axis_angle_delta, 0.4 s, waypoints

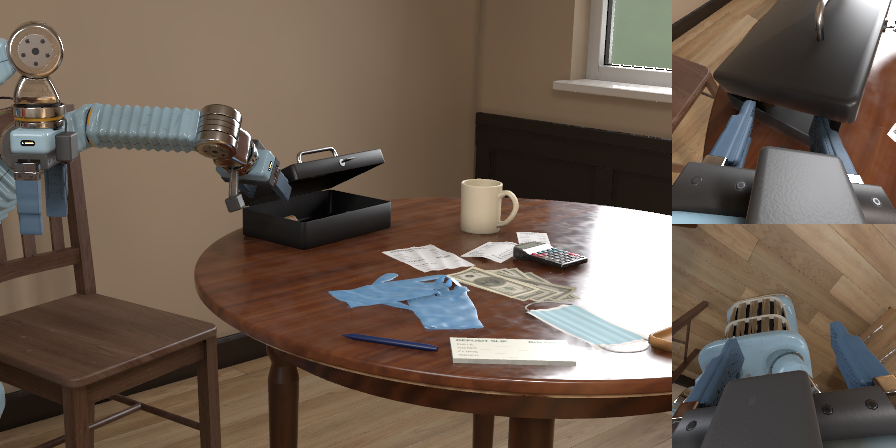R 424 -203 172, 0 0 -100, 0 -100 0, 94. L 660 317 105, 26 76 -59, 94 -33 0, 60. Camera 907 -1583 508, -6 97 -24, 100 7 1

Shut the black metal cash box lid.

left position: 0.9 -1.5 -3.7; rotation: 0.34 -0.86 0.38 0.4; gripper: 6.0
